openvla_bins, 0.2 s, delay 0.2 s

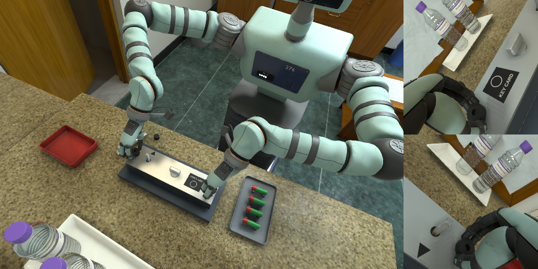R -205 52 658, -8 60 80, -54 64 -54, 21, tips 13 23 104, 20 56 105, 5 57 105. L 32 153 605, -7 60 79, 70 -54 47, 21, tips 12 -23 104, 20 -57 105, 5 -57 105. Base. Camera 646, 8 -61 -79

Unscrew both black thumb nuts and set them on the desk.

127 128 128 134 80 66 18 127 123 130 129 132 129 128 131 130 128 128 128 134 80 66 20 127 133 130 129 125 129 128 125 130 128 128 128
